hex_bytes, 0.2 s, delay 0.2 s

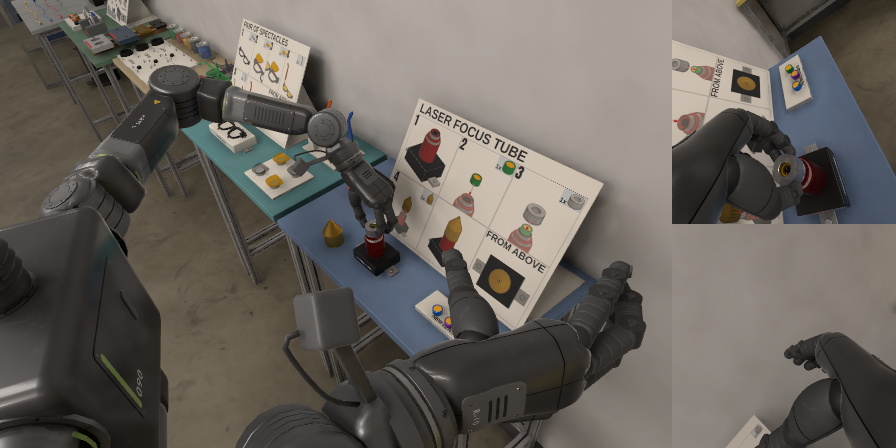R 109 284 242, 36 17 92, 93 -6 -35, 96, tips 15 -12 123, 21 106 124, 4 106 125, -13 107 122, -28 104 102. L -19 657 719, -1 100 0, -74 -1 68, 26, tips 16 -27 124, 25 -68 126, 6 -69 125, -10 -41 58, -22 -41 53. Base. Camera 756, -10 66 74, 99 14 0

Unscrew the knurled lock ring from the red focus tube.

8008008008008008000008008008008008008008008008008008008008008008008057FE800809806517E1A8008008008008008008008008007FA7F07F4800800800800800800
